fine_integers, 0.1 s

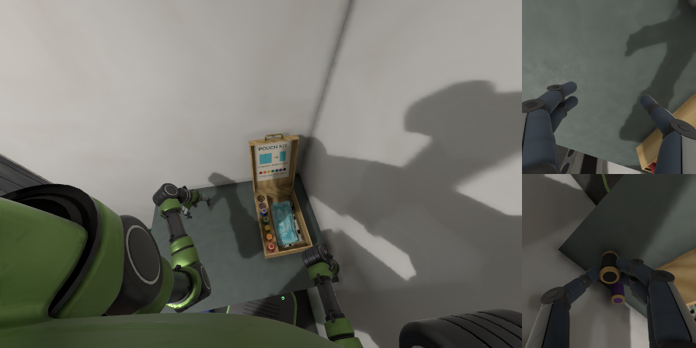R 297 -244 63, 15 -10 -98, 24 97 -6, 20, tips 0 -20 145, 12 18 147, -12 18 147. L 406 406 167, 0 0 -100, 73 -68 0, 89, tips 0 53 146, 12 -53 147, -12 -52 147. Base. Camera 103 16 1016, 56 12 -82, 22 -98 0
29709,-24406,6303,3469,29536,-1213,2044,0,-1955,14490,1151,1808,14691,-1152,1790,14683,40567,40567,16724,28795,12495,-4,8881,0,5343,14579,1151,-5264,14675,-1152,-5231,14689,0,0,0

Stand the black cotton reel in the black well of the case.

29876,-23724,9768,1528,29666,-1054,604,0,-989,14159,1152,982,14452,-1151,838,14388,40545,40593,16723,28792,12494,0,8938,0,5370,14576,1152,-5299,14672,-1152,-5266,14686,-1,1,-2
